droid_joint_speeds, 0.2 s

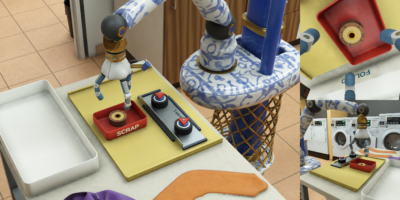R joints -16 32 -5 72 2 77 -15, 575 125 120, -1 0 -100, 89 45 -1, 95, tips 0 -56 147, 48 28 147, -48 28 147. Torso joints 469. Camera 1166 1216 1107, -42 -65 -63, -84 55 0

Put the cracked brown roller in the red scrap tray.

[-0.08, -0.46, 0.01, 0.25, -0.04, 0.21, 0.09, 0.17, 0.000, -0.025, -0.001, 0.024, 0.011, 0.000, -0.024, 0.011, 0.000, 0.000]
